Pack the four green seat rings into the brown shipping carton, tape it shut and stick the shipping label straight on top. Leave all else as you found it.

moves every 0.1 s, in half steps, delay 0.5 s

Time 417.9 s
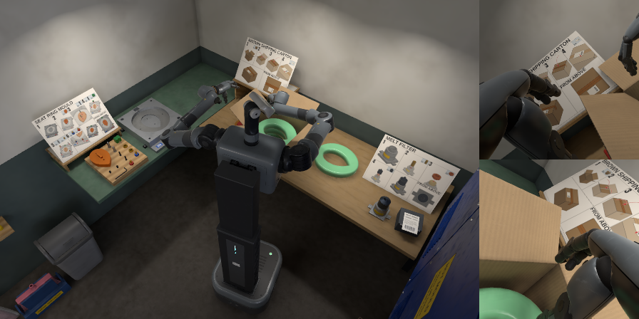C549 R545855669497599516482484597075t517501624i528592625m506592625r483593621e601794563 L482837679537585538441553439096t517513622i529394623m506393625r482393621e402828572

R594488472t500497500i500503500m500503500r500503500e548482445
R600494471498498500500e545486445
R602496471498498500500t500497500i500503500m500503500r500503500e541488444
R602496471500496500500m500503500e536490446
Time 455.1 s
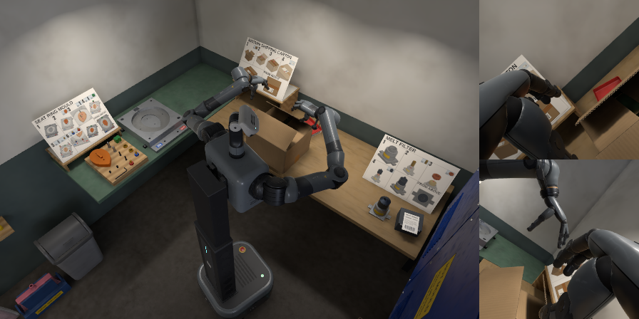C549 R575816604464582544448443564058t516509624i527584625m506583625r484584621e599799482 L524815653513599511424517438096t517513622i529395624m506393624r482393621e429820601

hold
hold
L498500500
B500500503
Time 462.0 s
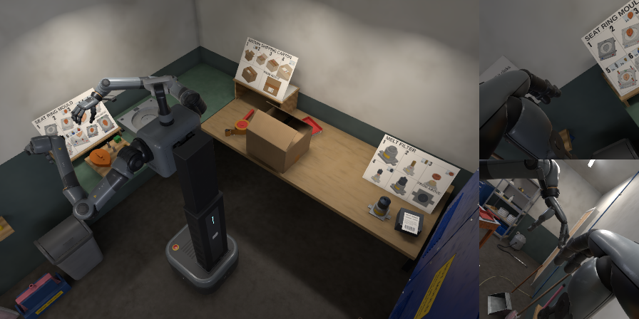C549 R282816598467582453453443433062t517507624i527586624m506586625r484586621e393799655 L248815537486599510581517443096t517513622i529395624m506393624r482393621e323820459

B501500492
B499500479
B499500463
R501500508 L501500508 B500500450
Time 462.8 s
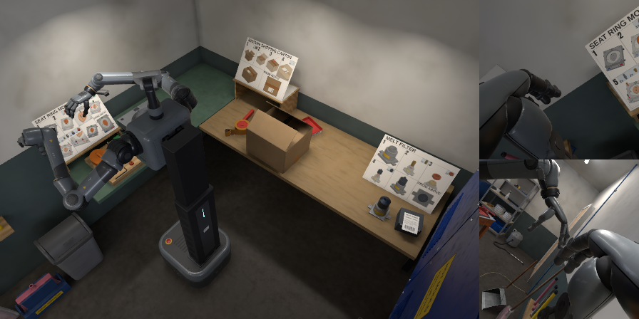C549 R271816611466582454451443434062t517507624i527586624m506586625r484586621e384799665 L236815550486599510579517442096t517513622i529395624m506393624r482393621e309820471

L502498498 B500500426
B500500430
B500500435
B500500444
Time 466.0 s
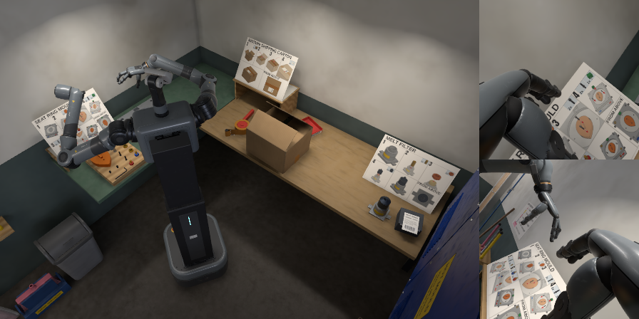C549 R328816682444581483424441471096t517487622i529602625m506607624r487540567e449803660 L260815638494599516538517409096t517513622i529395624m506393624r482393621e282820532

R716604621502540484500e563566455
R742620600498542478500e564562449
R766630572495542473500e567556441
R777634539491540471500e566550437
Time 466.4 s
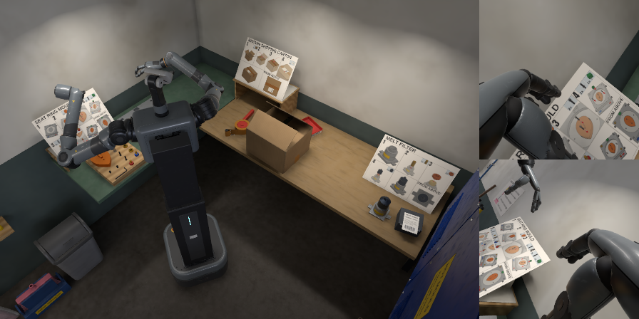C549 R351824708441581498420442482096t517487622i529602625m506607624r487540567e458815656 L260815638494599516538517409096t517513622i529395624m506393624r482393621e282820532

R775628505487538468500e562540437
R771620472484538466500e558534434
R751602448482534468500e554526436
R725586431481530472500e547520441
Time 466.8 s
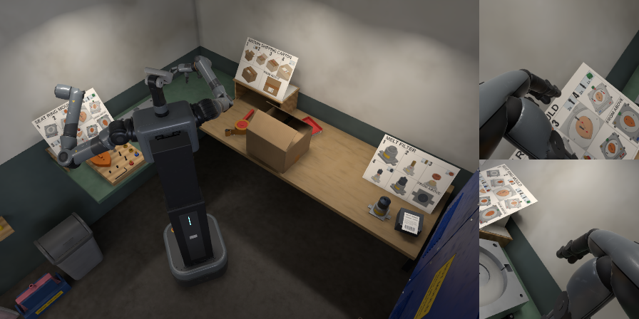C549 R392844731451586513413451503096t517487622i529602625m506607624r487540567e471829647 L260815638494599516538517409096t517513622i529395624m506393624r482393621e282820532

R694568423481524474500e540514448
R653550427482520480500e531508457
R613534440486514484500e522504468
R573520458491510489500e514502479
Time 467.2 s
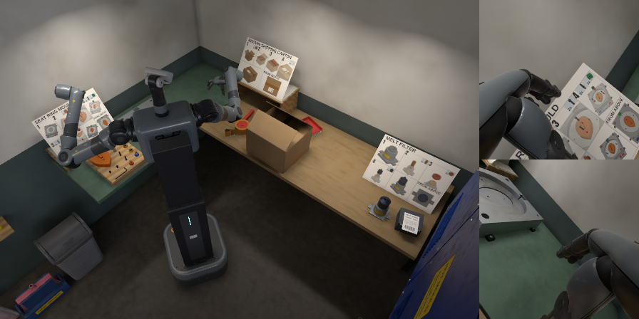C549 R460876731479597514410475536096t517487622i529602625m506607624r487540567e485839633 L260815638494599516538517409096t517513622i529395624m506393624r482393621e282820532

R534508480495504493500
R509502495
hold
hold
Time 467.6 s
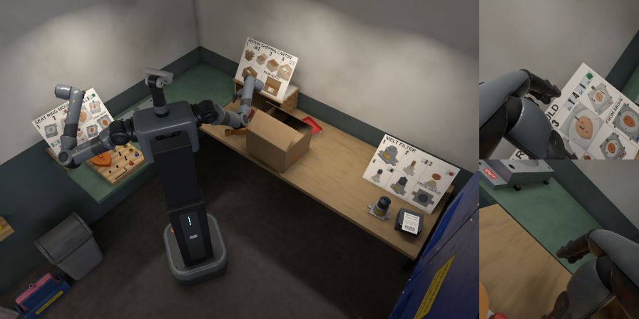C549 R500889714496600503416495553096t517487622i529602625m506607624r487540567e493842621 L260815638493599516538517409096t517513622i529395624m506393624r482393621e282820532

hold
hold
hold
hold
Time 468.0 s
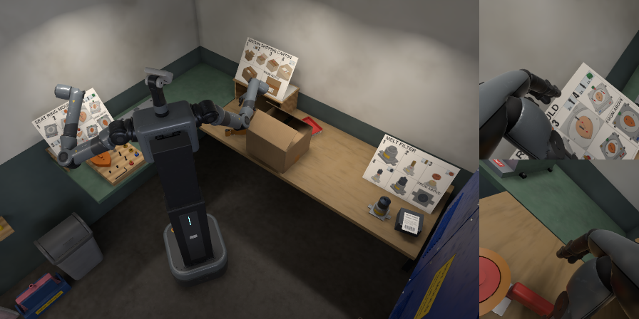C549 R507891710500600500417500556096t517487622i529602625m506607624r487540567e495842618 L260815638493599516538517409096t517513622i529395624m506393624r482393621e282820532

R500500502
hold
hold
hold
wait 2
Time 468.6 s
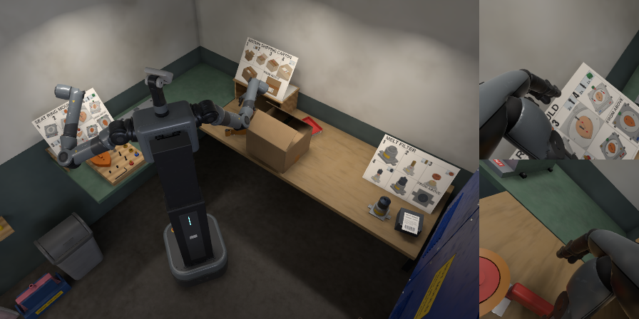C549 R507891710500600500417500556096t517487622i529602625m506607624r487540567e495842618 L260815638493599516538517409096t517513622i529395624m506393624r482393621e282820532

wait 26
R498524500t500508502i500498500m500495500
R498550500t500511502i499495500m500491500
R498562500t500516502i499490500m500487501
R498560502t500513500m500487500
R498552500t500510500m500488500
R500544500502498498500t500508500i500496499m500488500
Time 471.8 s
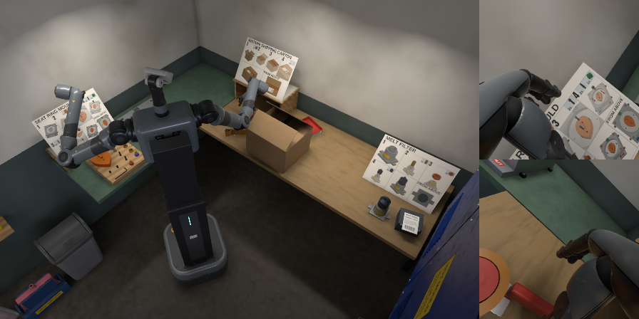C549 R507891710500600500417500556096t517487622i529602625m506607624r487540567e495842619 L260815638493599516538517409096t517513622i529395624m506393624r482393621e282820532

R500538500i499492499m500495500
R500534500t500505500i499491500m500495500
R500532500i500497500m500496500
R500530500t500498500m500499500
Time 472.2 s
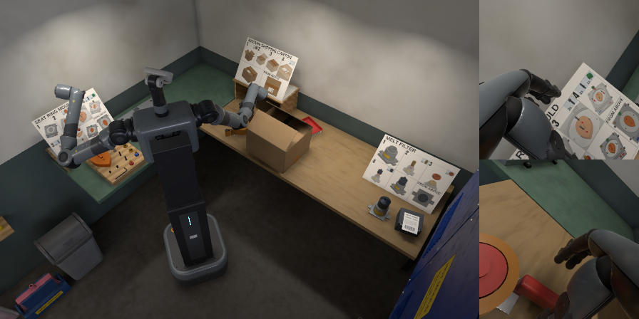C549 R506904710500600499417500556071t517504624i528591626m506593625r487540567e493842621 L260815638493599516538517409096t517513622i529395624m506393624r482393621e282820532

R500518500t500505500i500497500m500497500r500500499
R500506500t500501500i500498500m500499500r500501500
Rt500504500m500497500
Rt501511499i500495500m500493499r500500498
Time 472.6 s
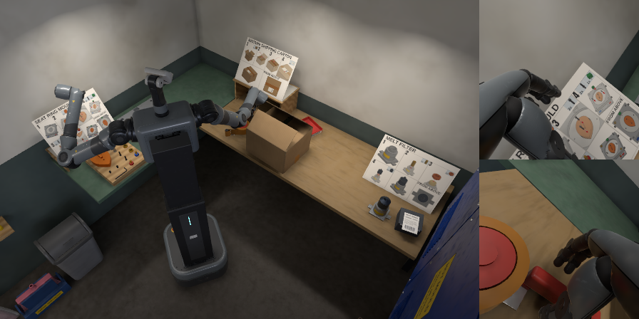C549 R506912710500600500416500555058t517510624i527584625m506585625r487540567e491842623 L260815638493599516538517409096t517513622i529395624m506393624r482393621e282820532

Rt500504500m500495500r500499500
Rt500504500m500495500
Rt499503500i499494500m500496501r500500501
Ri499494500m500495500
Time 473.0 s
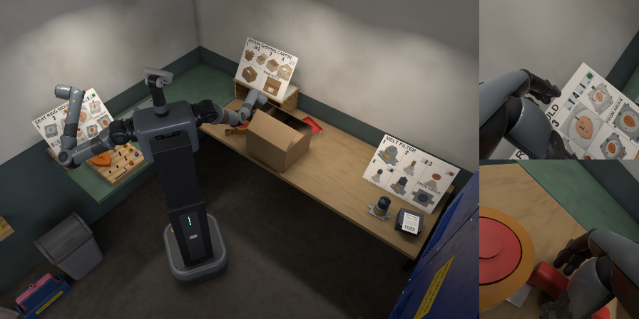C549 R506916710500600500416500555052t517513624i527582625m506581625r487540566e490841625 L260815638493599516538517409096t517513622i529395624m506393624r482393621e282820532

Rt500504500i499494500m500495500
Rt500504500i499494500m500494500
Rt500504500i499494500m500495500
Rt500504500i499493500m500495500
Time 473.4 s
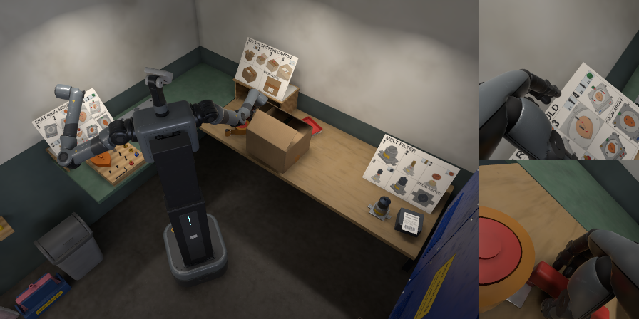C549 R506916710500600500416500555041t517519624i526577625m506575625r487540566e490841625 L260815638493599516538517409096t517513622i529395624m506393624r482393621e282820532

Rt500505500i499493500m500494500
Rt500505500i500498500m500494500
Rt500505500i500500499m500494500
Rt500503499i500495499m500498499
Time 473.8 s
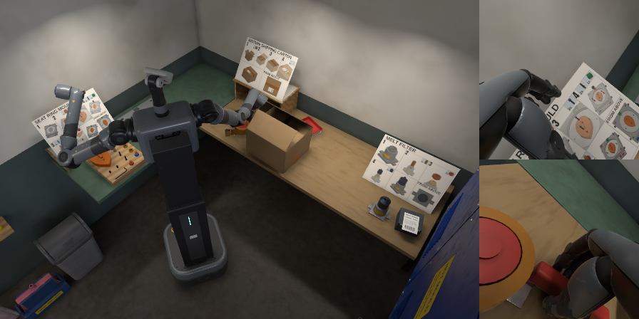C549 R506916710500600500416500555029t517523624i526569625m506569625r487540566e490841625 L260815638493599516538517409096t517513622i529395624m506393624r482393621e282820532

Rt501514496i499490498m500493497r500500498
Rt503524491i499485496m500488494r500500497
Rt504530488i499484494m500486493
Ri499484494r500500497
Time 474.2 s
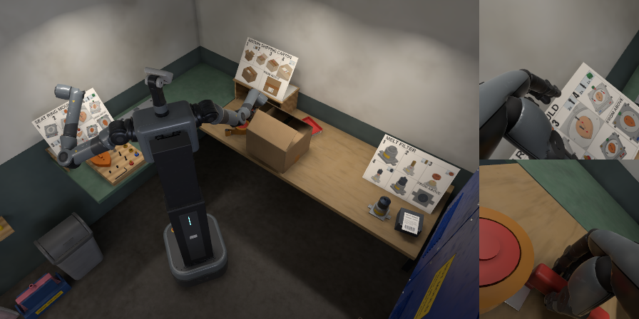C549 R506916710500600501416500555020t517528624i525565625m506563625r487540566e490841625 L260815638493599516538517409096t517513622i529395624m506393624r482393621e282820532

Rt504529489i499483494m500486494r500500497
hold
Rr500500497
hold
R500496500
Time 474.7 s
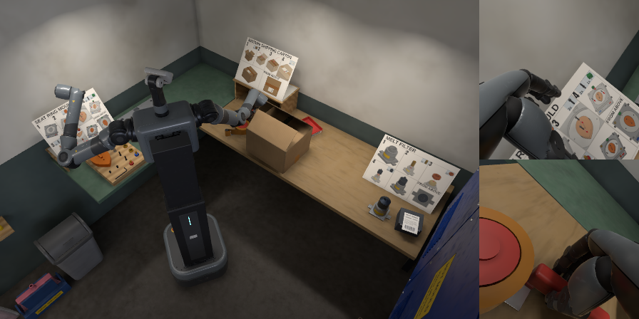C549 R506916710500600500416500555016t517530623i525562625m506562624r487540564e490841625 L260815638493599516538517409096t517513622i529395624m506393624r482393621e282820532

R498478496r500501498
R497456494
R493442487
R490436485t504530488r500501498
R486432480
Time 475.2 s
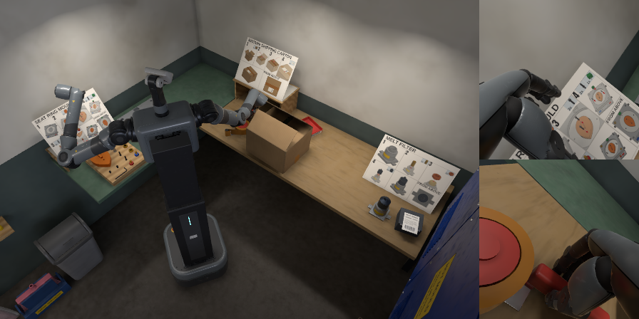C549 R506916710500600500416500555016t517529623i525562625m506562625r487540560e490841625 L260815638493599516538517409096t517513622i529395624m506393624r482393621e282820532

R486428478
R490426483
R493424491
R496420500499502506500
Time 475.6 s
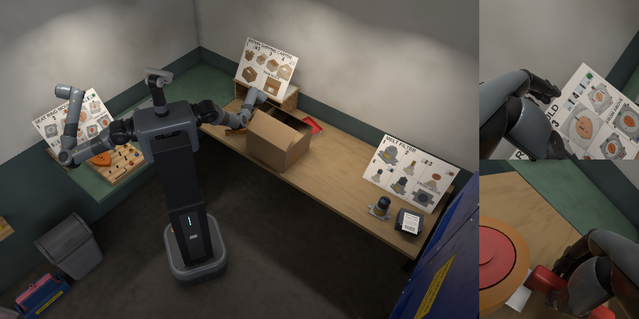C549 R505908709501600501416500555016t517529624i525562625m506561624r487541558e492844619 L260815638493599516538517409096t517513622i529395624m506393624r482393621e282820532

R498418504503504510500
R493416509510506517500
R490412513514510522500
R488412515517510526500m500488495r500501500
